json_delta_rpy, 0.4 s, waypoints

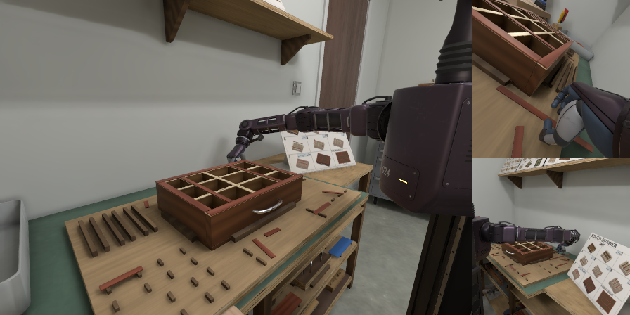R 489 -421 38, -14 10 -98, 61 79 0, 13, tips 14 22 90, 14 58 91, 5 37 62, -9 33 55, -18 33 50. Base. Camera 385 449 322, 13 -96 -25, -99 -13 0

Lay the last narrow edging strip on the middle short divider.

{"arm": {"position": {"x": 2.6, "y": -0.5, "z": -22.0}, "rotation": {"roll": 0.1, "pitch": 0.0, "yaw": 0.5}, "grip": 0.17, "index": {"index_x": -0.5, "index_y": -0.3, "index_z": 0.0}, "middle": {"middle_x": 0.0, "middle_y": 0.1, "middle_z": 0.0}, "ring": {"ring_x": -0.1, "ring_y": 0.1, "ring_z": 0.0}, "little": {"little_x": -0.1, "little_y": 0.1, "little_z": -0.2}}}
